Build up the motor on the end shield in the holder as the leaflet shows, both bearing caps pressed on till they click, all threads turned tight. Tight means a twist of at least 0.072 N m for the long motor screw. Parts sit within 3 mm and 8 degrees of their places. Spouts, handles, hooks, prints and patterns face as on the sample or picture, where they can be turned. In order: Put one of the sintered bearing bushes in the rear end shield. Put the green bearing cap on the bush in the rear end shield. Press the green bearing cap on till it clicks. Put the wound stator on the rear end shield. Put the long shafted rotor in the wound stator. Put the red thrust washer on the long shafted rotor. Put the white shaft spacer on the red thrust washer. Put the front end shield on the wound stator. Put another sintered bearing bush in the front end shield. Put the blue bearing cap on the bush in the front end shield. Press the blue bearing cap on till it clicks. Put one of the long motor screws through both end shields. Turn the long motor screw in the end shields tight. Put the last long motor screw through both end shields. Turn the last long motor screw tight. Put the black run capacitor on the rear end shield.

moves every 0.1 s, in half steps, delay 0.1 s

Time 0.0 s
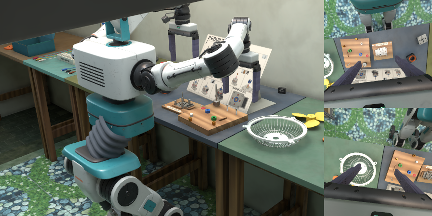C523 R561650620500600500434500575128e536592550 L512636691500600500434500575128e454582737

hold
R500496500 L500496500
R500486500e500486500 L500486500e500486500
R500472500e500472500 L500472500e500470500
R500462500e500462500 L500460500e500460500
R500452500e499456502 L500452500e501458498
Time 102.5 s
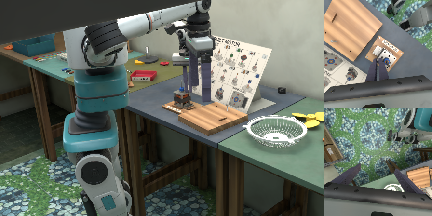C523 R519615547500600500482500598128e461556500 L516672698500600500402500522008e469579751

L500500500500610500500
L500500500500610500500
L500500500500610500500
L500500500500610500500
L500500500500608500500e500494500
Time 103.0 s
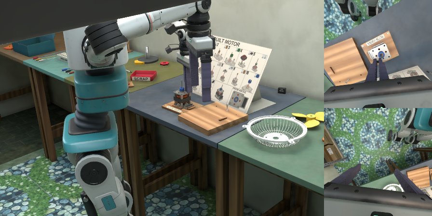C523 R519615547500600500482500598128e461557500 L516672698500600500470500595008e469579751

L500500500500608500500
L500500500500610500500
L500500500500602500510
L500500500500564500505
hold
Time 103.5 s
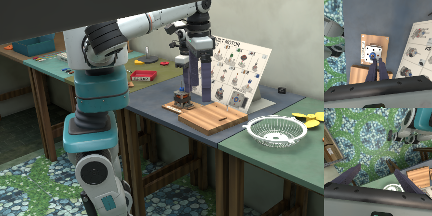C523 R519615547500600500482500598128e461556500 L516672698500600500562500579008e469579751

hold
L500500500500492500500
L500500500500454500500
L500500500500412500500e500496500
L500500500500394500500
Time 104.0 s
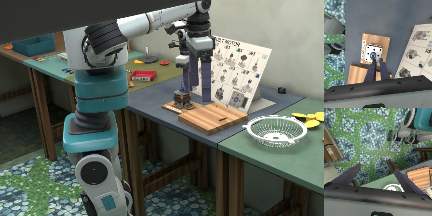C523 R519615547500600500482500598128e461556500 L516672698500600500544500590013e469579751

L502500501500392500500
L502500501500392500500e500500500
L500500500500392500500
L500500500500390500500
L500500500500390500500e500496500
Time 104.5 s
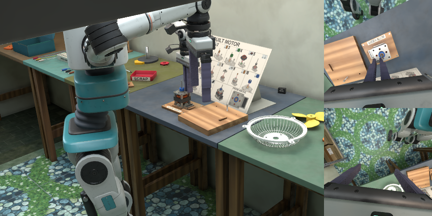C523 R519615547500600500482500598128e461556500 L516672698500600500445500584013e469579751

L500500500500392500500
L500500500500392500500
L500500500500390500500
L500500500500390500500e500498500
L500500500500392500500
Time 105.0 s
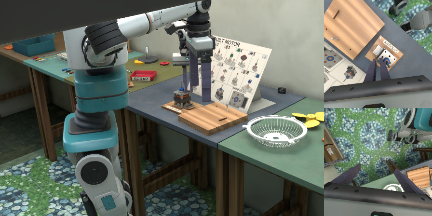C523 R519615547500600500482500598128e461556500 L516671698500600500400500495013e469579751

L500500500501392498500
L500500500501390498500e501496498
L500500500500390500500
L500500500500392500500
L500500500500392500500
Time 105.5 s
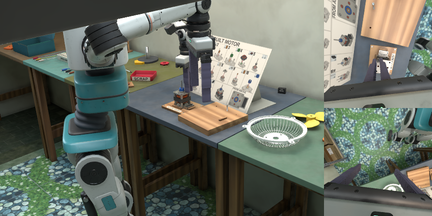C523 R519615547500600500482500598128e461557500 L516671698500600500454500411013e469579751

L500500500500392500500e500496500
L500500500500390500500
L500500500500390500500
L500502500500392500500
L500500500501392498500
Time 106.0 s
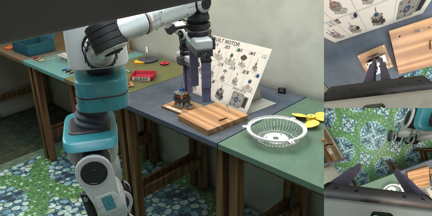C523 R519615547500600500482500598128e461557500 L516672698500600500554500416013e469579751

L500500500501390498500e500496500
L500500500500390500500
L501500498500392500500
L500500500500392500500e500500500
L498500499500398500500
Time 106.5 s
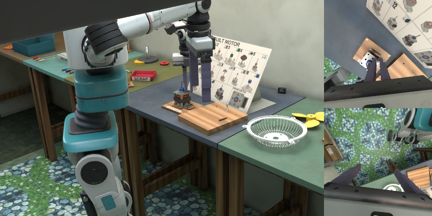C523 R519615547500600500482500598128e461556500 L516671698500600500600500504013e469580751

L498500499500438500500
L500500500500478500500
hold
hold
L501500498500502500487
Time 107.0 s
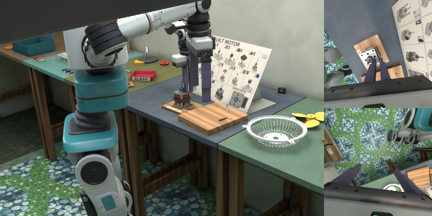C523 R519615547500600500482500598128e461556500 L516671698500600500591500542013e469580751

L501500498499510502500
L500500500499546502500
L499500502500586500500e501494498
L499500502500606500500
L500500500500610500500
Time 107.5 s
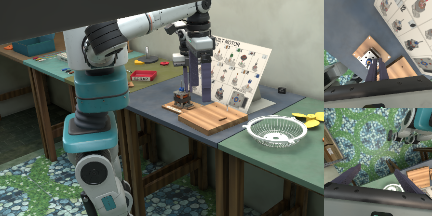C523 R519615547500600500482500598128e461557500 L516671698500600500600500497008e469579751

L500500500498608499500
L500500500498608499500e497498503
L500500500500610500500
L500500500500610500500
L500500500500608500500
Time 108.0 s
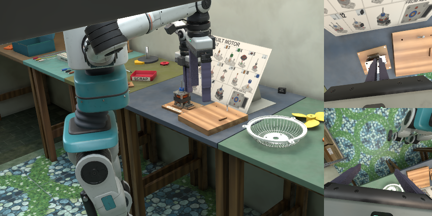C523 R519615547500600500482500598128e461556500 L516671698500600500548500412008e469579751

L500500500500608500500e500496500
L500500500500610500500
L500500500500610500500
L500500500500608500500e501494498
L500500500500608500500
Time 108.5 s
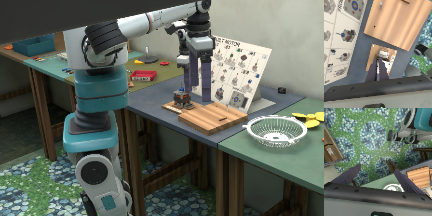C523 R519615547500600500482500598128e461556500 L516672698500600500448500414008e469579751

L500500500500610500500
L500500500500610500500
L500500500500610500500
L500500500500610500500e503498497
L500500500500608500500
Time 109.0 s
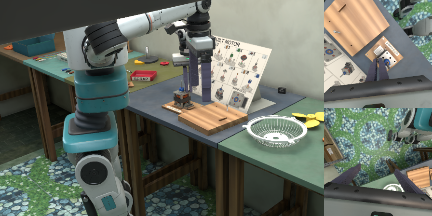C523 R519615547500600500482500598128e461557500 L516672698500600500400500502008e468579751

L500500500500608500500
L498500499500610500500e500496500
L498500499500610500500
L498500499500610500500
L498500499500608500500
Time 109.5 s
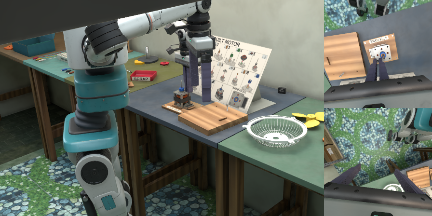C523 R519615547500600500482500598128e461556500 L516672698500600500451500587008e469579751

L498500499500608500500
L498500499500610500500e501494498
L498500499500610500500
L498500499500602500510
L498500499500562500505
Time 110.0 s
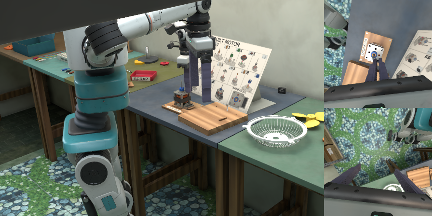C523 R519615547500600500482500598128e461557500 L516672698500600500550500587008e469579751

L500500500500522500500
hold
hold
hold
L500500500500492500500
L499500502500452500500
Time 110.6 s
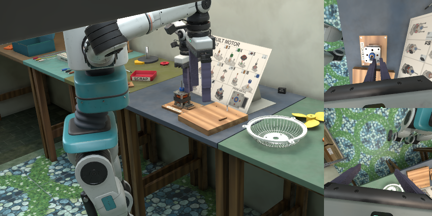C523 R519615547500600500482500598128e461557500 L516672698500600500565500576013e469579751

L499500502500412500500e500498500
L500500500500396500500
L501500498500392500500
L500500500500390500500e500498500
L500500500500390500500
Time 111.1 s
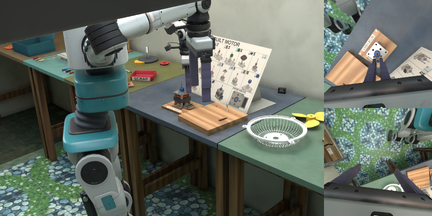C523 R519615547500600500482500598128e461556500 L516672698500600500495500600013e469579751

L500500500500392500500
L500500500500392500500e500498500
L500500500500390500500
L501500498500390500500
L500500500500390500500
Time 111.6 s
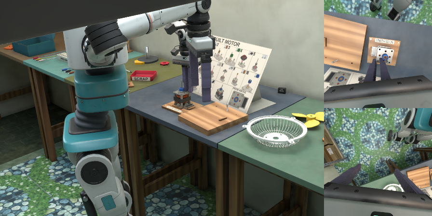C523 R519615547500600500482500598128e461556500 L516671698500600500411500545013e469579751

L500500500500392500500e500498500
L500500500500392500500
L500500500501390498500
L500500500501390498500e497496501
L500500500498392499500
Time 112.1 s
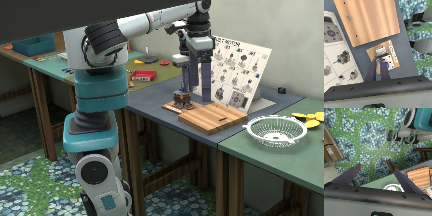C523 R519615547500600500482500598128e461556500 L516671698500600500416500446013e469579751

L500500500500392500500
L500500500500390500500
L501500498500392500500e503494497
L500500500500392500500
L500500500500390500500
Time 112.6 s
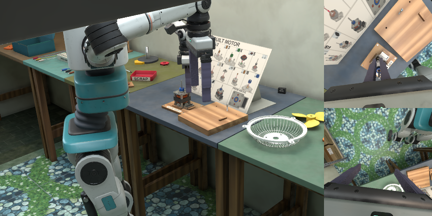C523 R519615547500600500482500598128e461557500 L516671698500600500504500400013e469579751

L499500502500390500500
L500500500500392500500
L500500500500392500500e503498497
L500500500500392500500
L501500498500390500500
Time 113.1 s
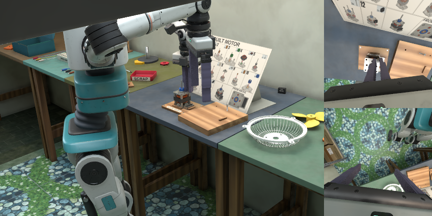C523 R519615547500600500482500598128e461557500 L516671698500600500588500453013e468579751

L500500500500390500500
L500500500500398500500e500496500
L498500499500438500500
L500500500500480500500
hold
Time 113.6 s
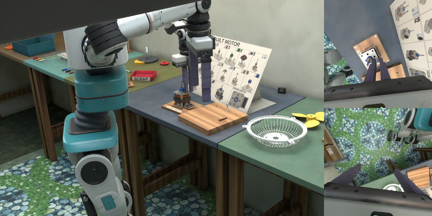C523 R519615547500600500482500598128e461556500 L516671698500600500592500540013e468579751

L500500500
L500500500500500500487
hold
L500500500500508500500
L500500500499546502500
L500500500500586500500
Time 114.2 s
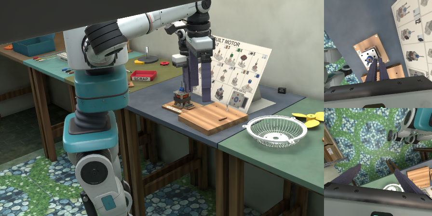C523 R519615547500600500482500598128e461556500 L516671698500600500592500539008e468579751

L500500500500606500500
L500500500500610500500e503498497
L500500500500608500500
L500500500500608500500
L500500500500610500500e500498500
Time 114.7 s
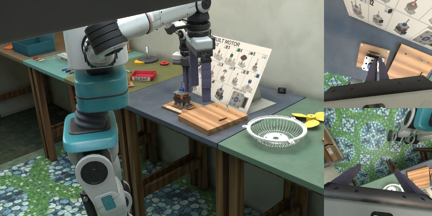C523 R519615547500600500482500598128e461556500 L516671698500600500585500448008e469579751

L500500500500610500500
L500500500500608500500
L500500500500608500500e500496500
L500500500500608500500
L500500500500610500500
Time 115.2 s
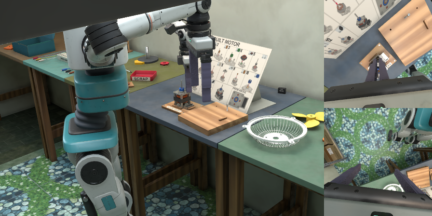C523 R519615547500600500482500598128e461556500 L516672698500600500498500400008e469579751

L500500500500610500500
L500500500500608500500e500498500
L500500500500608500500
L500500500500610500500
L500500500500610500500e500498500
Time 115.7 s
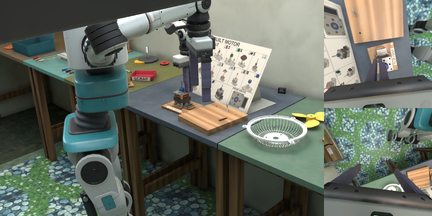C523 R519615547500600500482500598128e461556500 L516672698500600500413500451008e469579751

L500500500500610500500
L500500500500608500500
L500500500500608500500e500498500
L500500500500610500500
L500500500500610500500
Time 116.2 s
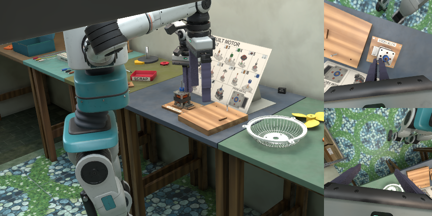C523 R519615547500600500482500598128e461556500 L516672698500600500414500550008e469579751

L500500500500608500500e501494498
L500500500500608500500
L500500500500610500500
L500500500500610500500
L500500500500608500500
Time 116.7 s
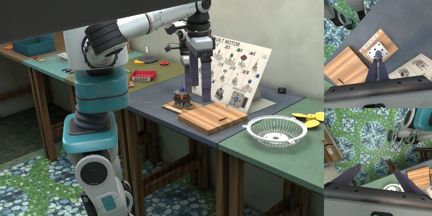C523 R519615547500600500482500598128e461557500 L516672698500600500500500600008e469579751

L500500500500602500510e503496497
L500500500500564500504
hold
hold
hold
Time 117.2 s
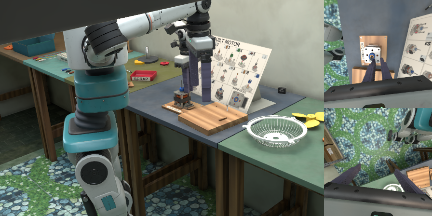C523 R519615547500600500482500598128e461556500 L516672698500600500565500576018e469579751

L500500500500500500500
L500500500500492500500
L500500500500454500500
L500500500500414500500
L500500500500394500500
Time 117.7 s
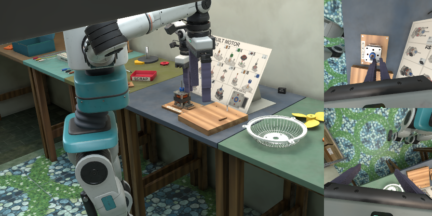C523 R519615547500600500482500598128e461556500 L516672698500600500552500585012e469579751

L500500500500390500500e500498500
L500500500500392500500
L500500500500392500500
L500500500500390500500e500498500
L500500500500390500500
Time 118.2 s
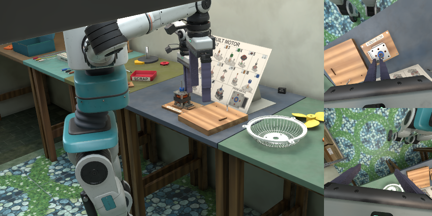C523 R519615547500600500482500598128e461556500 L516672698500600500454500589012e469579751

L500500500500392500500
L500500500500392500500e500498500
L500500500500390500500
L501500498500390500500
L500500500500392500500e500500500
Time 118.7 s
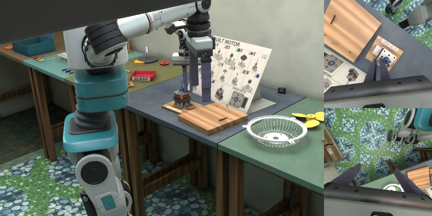C523 R519615547500600500482500598128e461556500 L516671698500600500400500505012e469579751

L500500500500392500500
L500500500500390500500
L500500500500390500500e501496498
L500500500501392498500
L500500500500392500500
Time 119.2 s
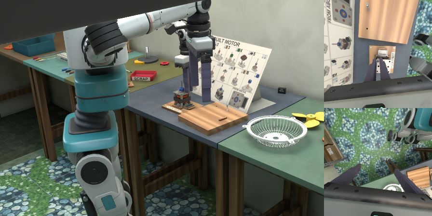C523 R519615547500600500482500598128e461557500 L516672698500600500446499416012e469579751

L499500502500390500500
L500500500502390501500
L501500498500392500500e503494497
L500500500500392500500
L500500500500392500500
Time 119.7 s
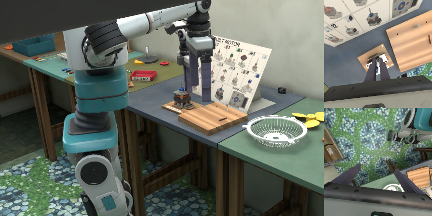C523 R519615547500600500482500598128e461557500 L516672698500600500545500411012e469579751

L500500500500390500500
L500500500500390500500
L500500500502392501500e503494497
L500500500502392501500
L500500500500398500500
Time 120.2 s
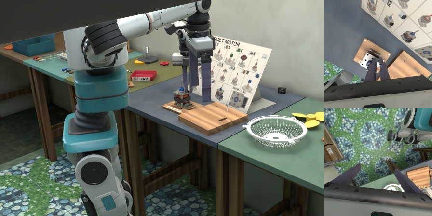C523 R519615547500600500482500598128e461557500 L516672698500600500600500494012e469579751

L499500502500438500500
L500500500500478500500
hold
hold
L500500500500502500488
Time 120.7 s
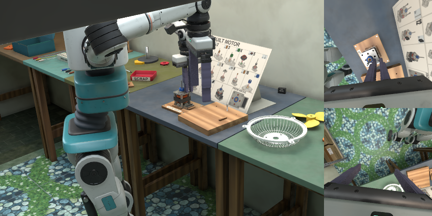C523 R519615547500600500482500598128e461557500 L516671698500600500591500542012e469579751

L500500500500508500500
L502500501500546500500
L500500500500586500500
L500500500500602500500e500494500
L500498500500606500500
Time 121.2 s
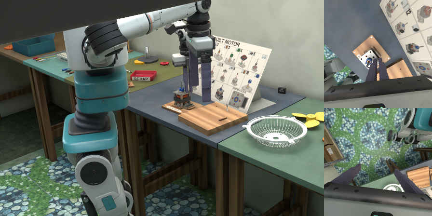C523 R519615547500600500482500598128e461557500 L516671698500600500600500509008e469580751

L500498500500606500500
L500498500500606500500
L500498500500606500500e500496500
L500498500500606500500
L500498500500606500500
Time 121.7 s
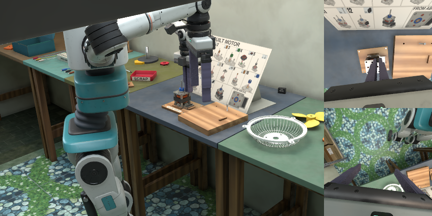C523 R519615547500600500482500598128e461556500 L516672698500600500560500420008e469579751

L500498500500606500500
L500498500500606500500e500496500
L500498500500606500500
L500498500500606500500
L500498500500606500500
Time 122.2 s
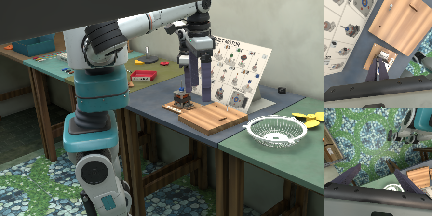C523 R519615547500600500482500598128e461556500 L516672698500600500464500407008e469579751

L500498500500606500500e501492498
L500498500500606500500
L500498500500608500500
L500498500500608500500
L500498500500606500500
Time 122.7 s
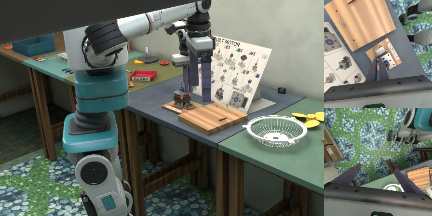C523 R519615547500600500482500598128e461557500 L516672698500600500402500481008e469579751

L500498500500606500500e500496500
L500498500500606500500
L500498500500606500500
L500498500500606500500
L500498500500598500500e501492498
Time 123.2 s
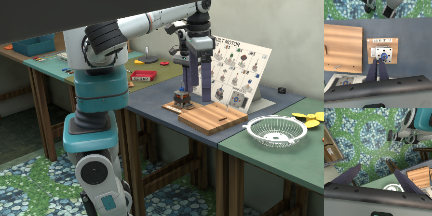C523 R519615547500600500482500598128e461556500 L516672698500600500432500574008e469579751

L500498500500560500500
L500498500500522500500
hold
hold
hold
